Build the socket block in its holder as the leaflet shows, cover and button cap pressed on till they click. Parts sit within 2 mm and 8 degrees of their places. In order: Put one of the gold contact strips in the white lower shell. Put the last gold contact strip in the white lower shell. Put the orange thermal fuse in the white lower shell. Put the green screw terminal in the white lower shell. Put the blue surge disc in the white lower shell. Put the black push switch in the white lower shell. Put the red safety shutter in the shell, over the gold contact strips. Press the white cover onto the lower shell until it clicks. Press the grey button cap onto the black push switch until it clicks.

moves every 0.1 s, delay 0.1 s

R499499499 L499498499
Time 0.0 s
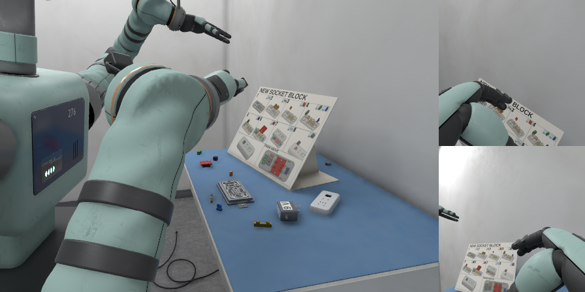C516 R497515366476541588580457542080t513490603i518589604m503590605e470562270 L501483470586542472472493404081t513510603i518411604m503411605e414499508

R498495499e498490494 L498495499
R497487500500500499500e494473485 L496487500500500499500e501492501
R497479500e490459482 L496479500e501485501
R497475499e490455484 L496475499e500477500
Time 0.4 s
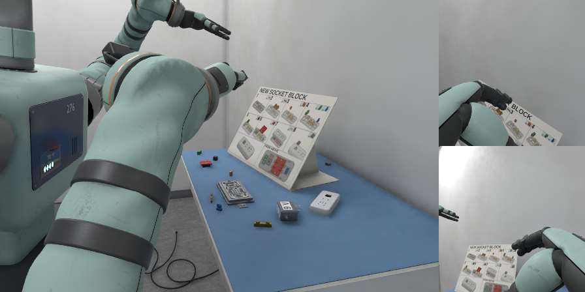C516 R497511366476541588580456542080t513490603i518589604m503590605e470556267 L501479470586542471472493404081t513510603i518411604m503411605e414498508

R498474499e492457487 L498474499e499474498
R500477499e493461490 L500476499e499475498
R501482499e492467493 L502482499e498478499
R502490499500500501500e491475494 L502490500500500501500e498484501
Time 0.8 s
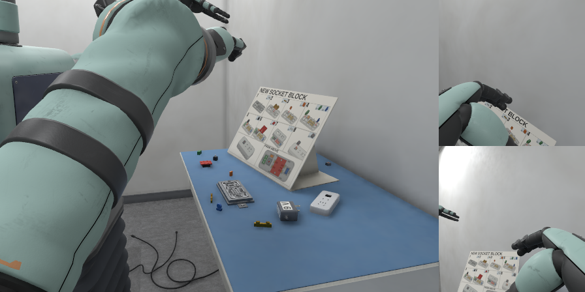C516 R496501366476541588579456542080t513490603i518589604m503590605e466536261 L500469470586541472472494404081t513510603i518411604m503411605e414487508

Re494486496 L501497500e500494501
R499500500
hold
hold
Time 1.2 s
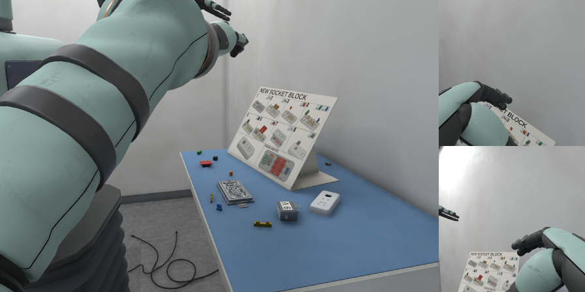C516 R497500366476541588580457542080t513490603i518589604m503590605e464529259 L501468470586542471472493404081t513510603i518411604m503411605e414483508

hold
hold
Ri498500500m500490501
Ri497500500m500463490
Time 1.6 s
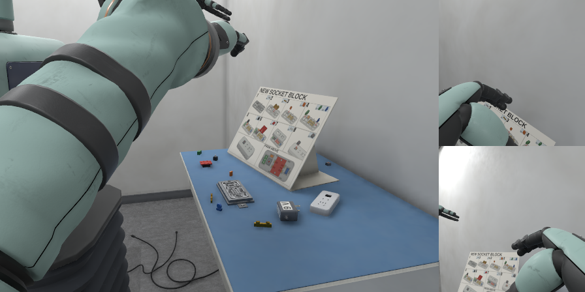C516 R497500366476541588580457542080t513490603i518589604m503589605e464529259 L501468470586542471472493404081t513510603i518411604m503411605e414483508

Ri496500500m501450470
Ri497500500m502461461
Ri498500500m502482469
hold
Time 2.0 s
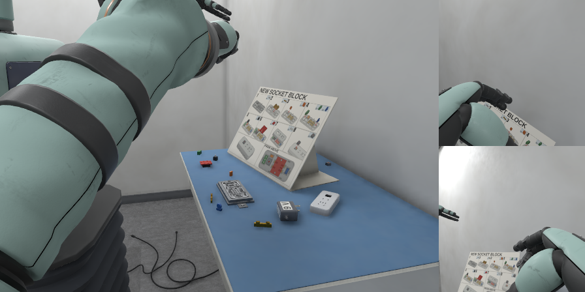C516 R497500366476541588580457542062t513490603i514589604m505539574e464529259 L501468470586542471472493404081t513510603i518411604m503411605e414483508

Rm500498494
Rm500499496
R499498500
R499496500503500503500
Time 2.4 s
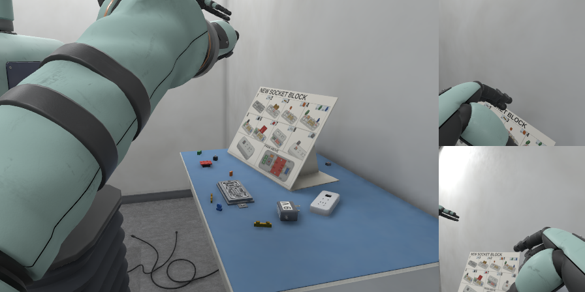C516 R497500366476541588580457542060t513489603i513589604m505536563e464529259 L501468470586542471472493404081t513510603i518411604m503411605e414483508

R498493501507499508500e500502501
R497489502511497514500e501502502
R497484502515496520500e502505504
R498480502520495526500e503508506
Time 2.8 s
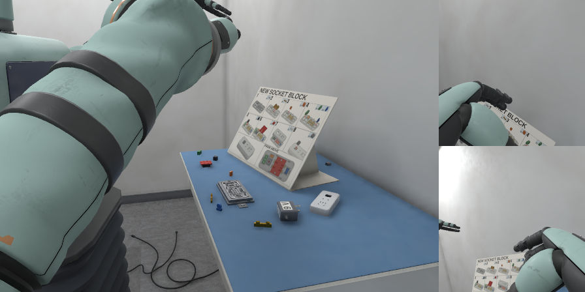C516 R496496367468525591585466540060t513489603i513589604m505536562e464530260 L501468470586542471472493404081t513510603i518411604m503411605e414483508

R501476500524493532500e503510507
R505473497528491539500e503512509
R511471493531490545500e503514510
R518473488534487549500e503515511
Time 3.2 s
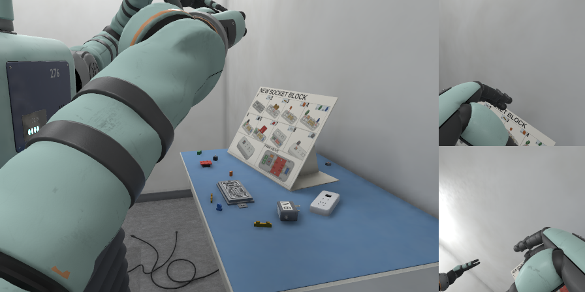C516 R498483367458470586590500544060t513489603i513589604m505536562e465534263 L501468470586542471472493404081t513510603i518411604m503411605e414483508

R526477483538484553500
R535484480540482557500
R542495478543480560500
R547508477546478561500e502517515
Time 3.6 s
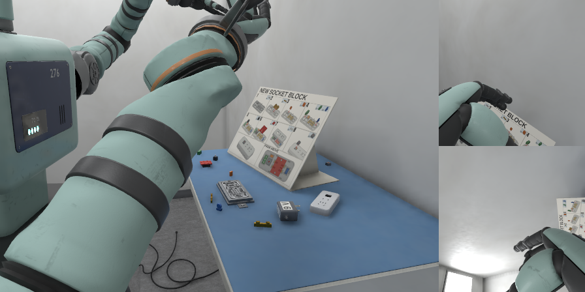C516 R513473358497409542557533575060t513489603i513589604m505536562e466541268 L501468470586542471472493404081t513510603i518411604m503411605e414483508

R549522479549477562500e502517516
R549536484552478562500e502516517
R545549491553479561500e501515517
R537560498554482560500e500515518
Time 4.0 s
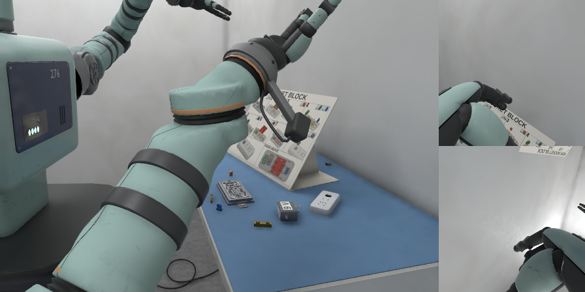C516 R538487349577437491506493600060t513489603i513589604m505536562e467549275 L501468470586542472472493404081t513510603i518411604m503411605e414483508

R527566505554485558500e500515518
R517570512553489556500e500514518
R508571516550494555500e499513517
R499569518547499552500e498512517
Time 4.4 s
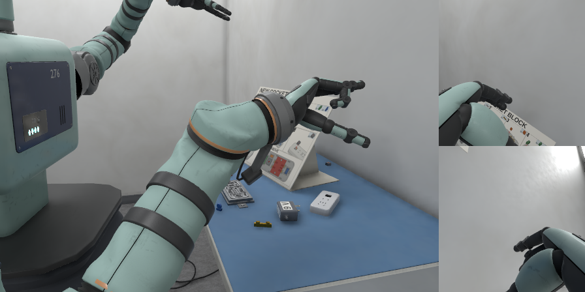C516 R550520353595530496524431568060t513489603i513589604m505536562e466556283 L501468470586542471472493404081t513510603i518411604m503411605e414483508

R490565519542504550500e497511517
R484558519536507546500e497510516
R480551518531509542500e497510515
R478543517526509538500e497509514
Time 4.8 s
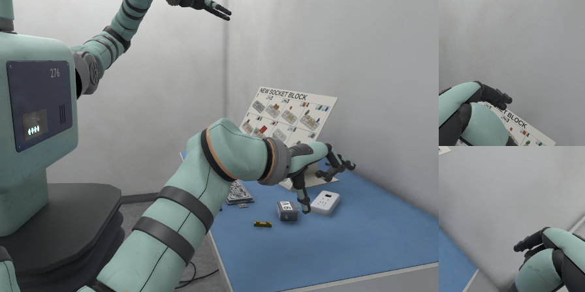C516 R544551363551582527579443523060t513489603i513589604m505536562e464561291 L501468470586542471472493404081t513510603i518411604m503411605e414483508

R479535516521509533500e498507512
R480528513516509528500e498505510
R482521510512508523500e498504509
R485515508509506517500e498503507
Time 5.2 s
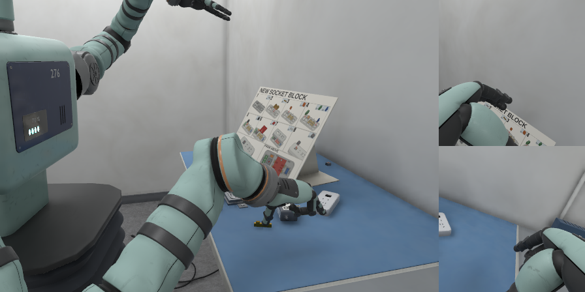C516 R533567370514587547599484499060t513489603i513589604m505536562e462565296 L501468470586542471472493404081t513510603i518411604m503411605e414483508

R489510505506504511500e499502504
R494504502503502506500
hold
R499499499500500501500
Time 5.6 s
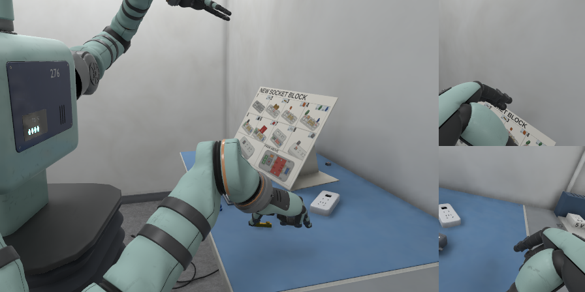C516 R529571372504585553600500493060t513489603i513589604m505536562e461566298 L501468470586542471472493404081t513510603i518411604m503411605e414483508

hold
R499498499
R499499501t500503501i500497501
R497503510t500508501i500492501
R495507521500501499500t500510498i499489496
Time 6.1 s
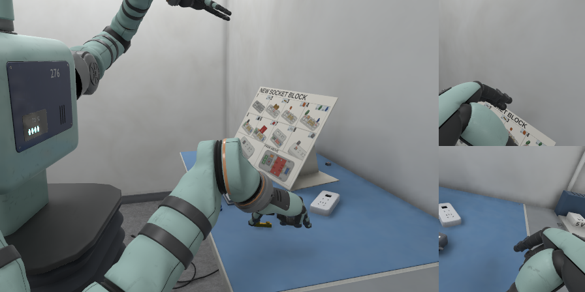C516 R529571373503585553600500493060t513490603i513588604m505536562e462566299 L501468470586542471472493404081t513510603i518411604m503411605e414483508

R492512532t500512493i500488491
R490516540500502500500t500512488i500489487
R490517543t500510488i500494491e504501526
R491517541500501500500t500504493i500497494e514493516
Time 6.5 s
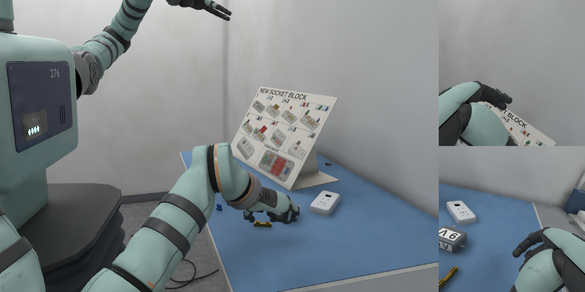C516 R526577386505585553600500491037t513504598i513572597m505536562e460569309 L501468470586542472472493404081t513510603i518411604m503411605e414483508

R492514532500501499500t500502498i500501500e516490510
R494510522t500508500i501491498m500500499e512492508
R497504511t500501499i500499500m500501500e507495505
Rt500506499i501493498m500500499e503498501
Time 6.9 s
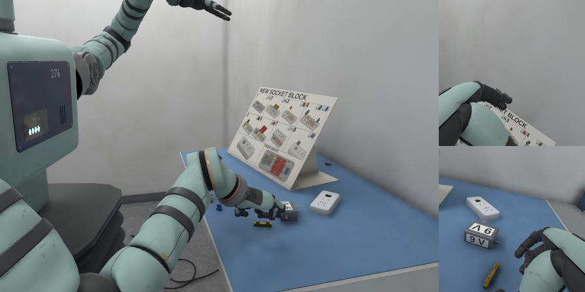C516 R523584401506585552599499490029t513511592i513569592m505536562e466566315 L502468470586542472472493404081t513510603i518411604m503411605e414483508

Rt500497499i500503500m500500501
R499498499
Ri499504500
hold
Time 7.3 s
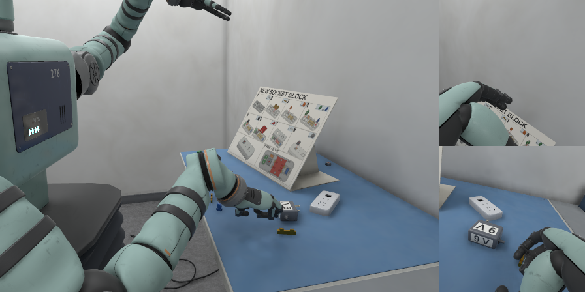C516 R522584402506585552599499490027t513512591i514566591m505536562e466566315 L501468470586542471472493404081t513510603i518411604m503411605e414483508

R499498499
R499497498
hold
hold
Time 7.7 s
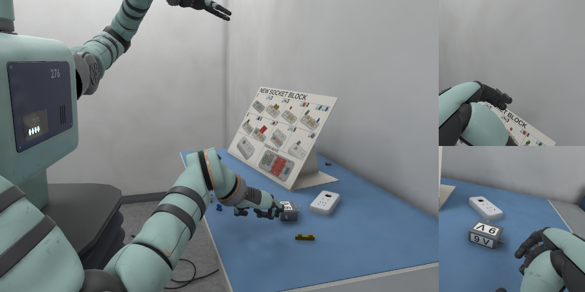C516 R522584402506585552599499490029t513510591i513568591m505536563e466566315 L501468470586542471472493404081t513510603i518411604m503411605e414483508

hold
R503489496
R510481491
R522485481501498500500
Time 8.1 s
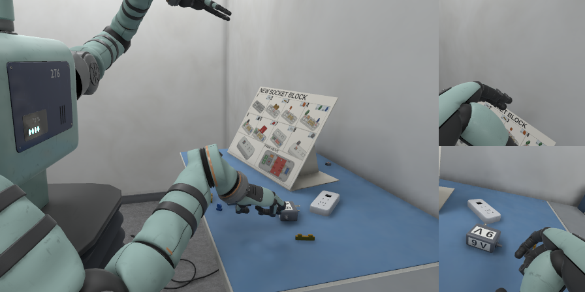C516 R524581401506585552599499490029t513510591i513568591m505536563e467565315 L501468470586542471472493404081t513510603i518411604m503411605e414483508

R533494473502497500500
R538501470501497500500e515482477
R537505470501497500500e514482480
R529506476501498500500e509488486
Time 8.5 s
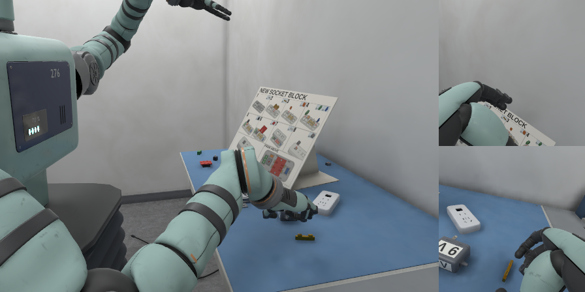C516 R539580390503584554600500494029t513510591i513568591m505536563e473559308 L501468470586542471472493404081t513510603i518411604m503411605e414483508

R520505483
R510502491
hold
R499499498
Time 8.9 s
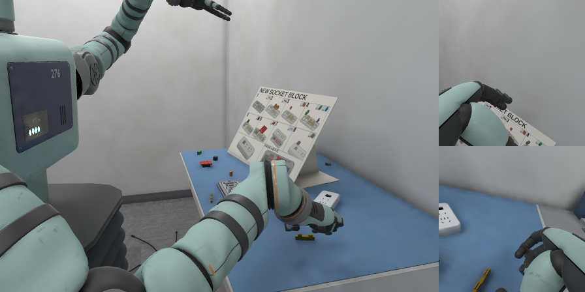C516 R547582385502584554600500495029t513510591i513568591m505536563e476555304 L501468470586542471472493404081t513510603i518411604m503411605e414483508

hold
hold
hold
R499502508500499500500
R498506516
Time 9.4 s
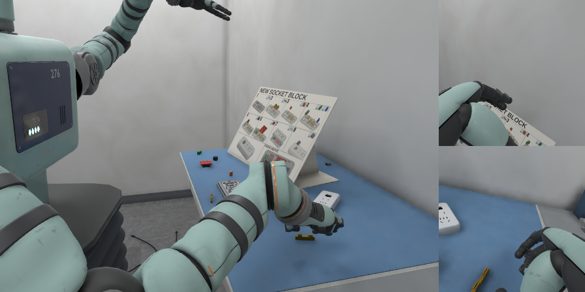C516 R547582384503584554600500495029t513510591i513568591m505536563e476555303 L501468470586542471472493404081t513510603i518411604m503411605e414483508

R498509518
R498513517
R498513511
R498511503
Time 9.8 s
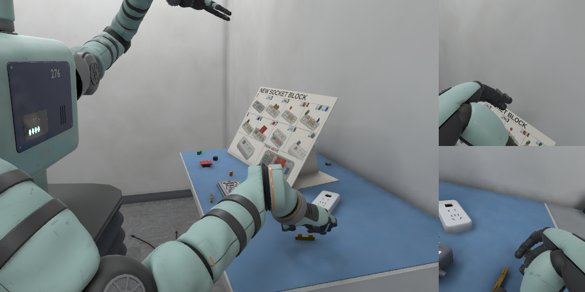C516 R546587392502584554600500496029t513510591i513568591m505536563e476557310 L501468470586542471472493404081t513510603i518411604m503411605e414483508

R499506499
hold
hold
Rt500503499i500497500
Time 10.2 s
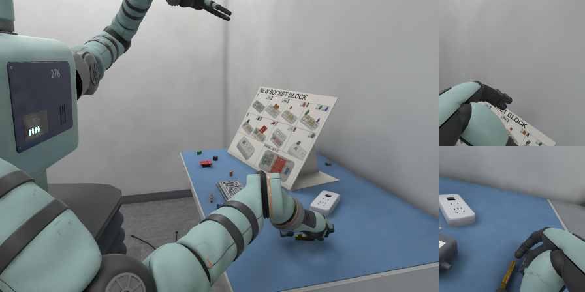C516 R546590393502584554600500496029t513510591i513568591m505536563e475558311 L501468470586542471472493404081t513510603i518411604m503411605e414483508

Rt501506499i501495500
hold
Ri501495500
Rt500502500i500495500
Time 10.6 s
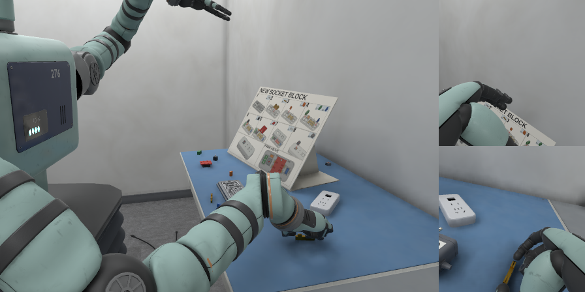C516 R546590393502584554600500496022t514515590i514564591m505536563e475558311 L501468470586542471472493404081t513510603i518411604m503411605e414483508

Ri500495500
Rt499496500i500495500
Ri501495500
Ri501496500
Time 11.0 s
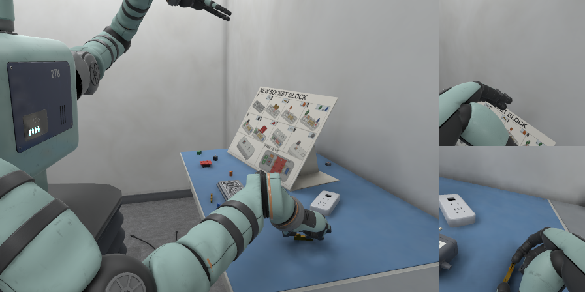C516 R546590393502584554600500496019t513515590i514558591m505536563e475558311 L501468470586542471472493404081t513510603i518411604m503411605e414483508

Ri500496500
Rt500499500i500496500
Ri500496500
Ri500495500
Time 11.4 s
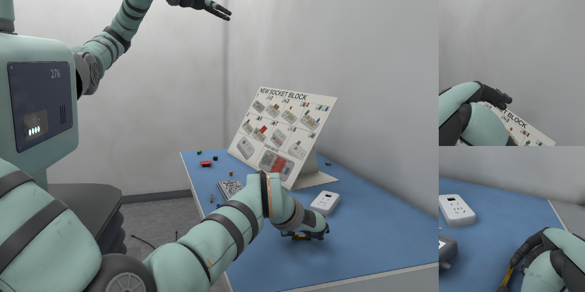C516 R546590393502584554600500496020t513512590i515553591m505536563e475558311 L501468470586542471472493404081t513510603i518411604m503411605e414483508

hold
Rt500502500i500499499m500500499
Rt500504500i500498498m500500498
Rm500500497
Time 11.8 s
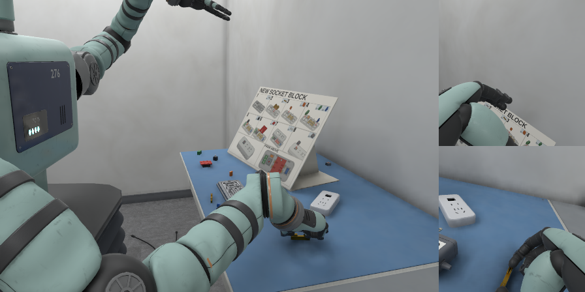C516 R546590393502584554600500496019t513512590i515552592m505536562e475557311 L501468470586542471472493404081t513510603i518411604m503411605e414483508

R499496499t500505499i501495498
R499494499i501493497m500500497
R499490499t499502499i501494498m500500497
R499487499
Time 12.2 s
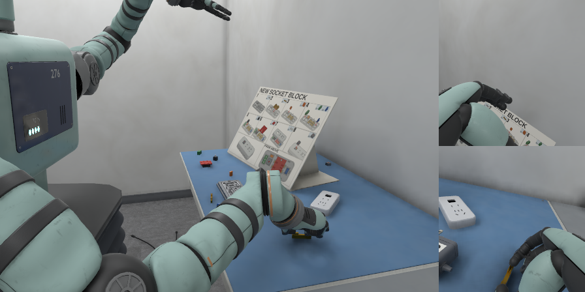C516 R546589393502584554600500496018t514514591i515553592m505537559e476557311 L501468470586542471472493404081t513510603i518411604m503411605e414483508

R499485499m500500497
R499484499
R499489499
R500495499501500500500m500501498
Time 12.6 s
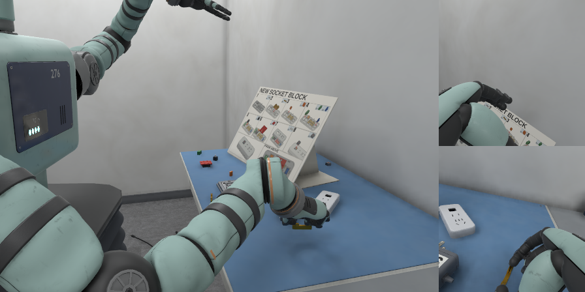C516 R546583393502584554600500496018t513514591i515553592m505537556e477556311 L501468470586542471472493404081t513510603i518411604m503411605e414483508

hold
R499499499
hold
hold
R501486500t500501499i501497499e506493500
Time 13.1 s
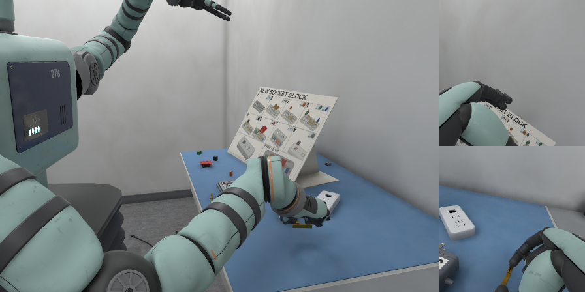C516 R546583393502584555600500496019t513514591i515553592m505538554e477556311 L501468470586542471472493404081t513510603i518411604m503411605e414483508

R506475500t501500500i500499500e511487502
R521475503t500499500i500501500e517480510
R531479505t499498500i499502500
R511488500t498497500i499503500
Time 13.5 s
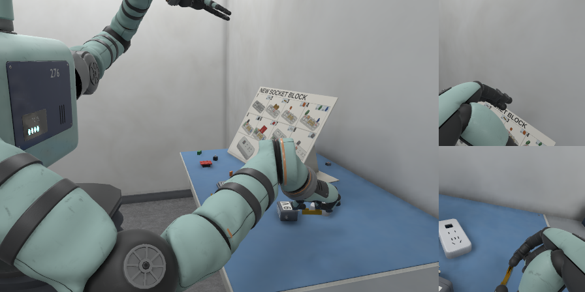C516 R553574395502584555600500496019t514513591i515553592m505538554e481551313 L501468470586542472472493404081t513510603i518411604m503411605e414483508

R484499494t499493502i498513499m500499504
R467509489t500493504i498514499m500500505
R462517488t501496502i499511499m500500505
R471521491t500501499m500500505
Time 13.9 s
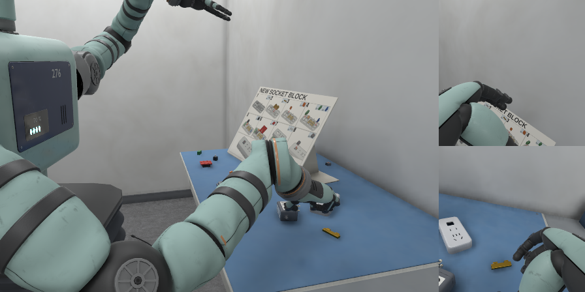C516 R546576392502583555600500496032t512506594i513566592m505537558e480553310 L501468470586542471472493404081t513510603i518411604m503411605e414483508

R484521494t500504497
R493513497t499504497
Rt500503498
hold
